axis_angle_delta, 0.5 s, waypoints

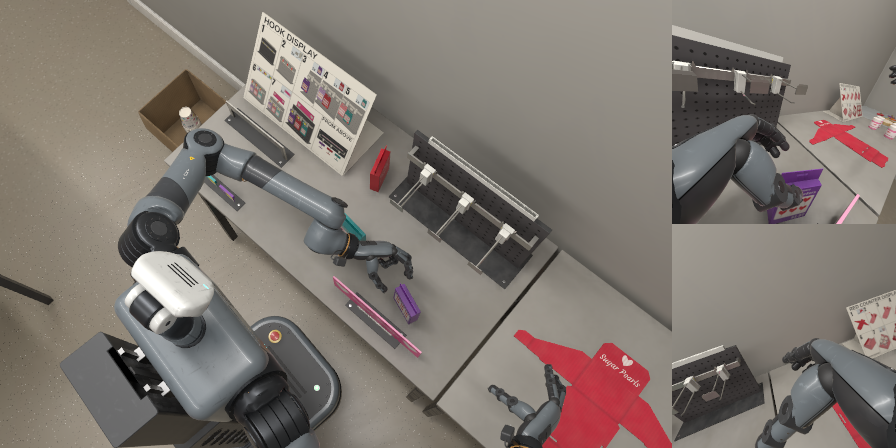R 480 -473 360, 32 71 -63, 91 -42 -2, 96, tips 17 -13 122, 29 106 123, 6 107 125, -18 107 121. L 471 -119 172, -10 -77 -63, -98 18 -8, 53, tips 17 -12 124, 27 -81 125, 6 -82 125, -13 -40 66. Base. Camera 176 -340 1584, 19 29 -94, 76 -65 -5

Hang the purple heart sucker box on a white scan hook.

right position: 0.0 0.0 0.0; thumb: 0.0 0.0 0.0
left position: 1.5 1.0 -4.2; rotation: -0.73 0.61 -0.30 8.6; gripper: 5.3; thumb: 0.0 0.0 0.0; index: 0.0 0.0 0.0; middle: 0.0 0.0 0.0; ring: 0.0 0.0 0.0
base: 0.0 0.0 0.0
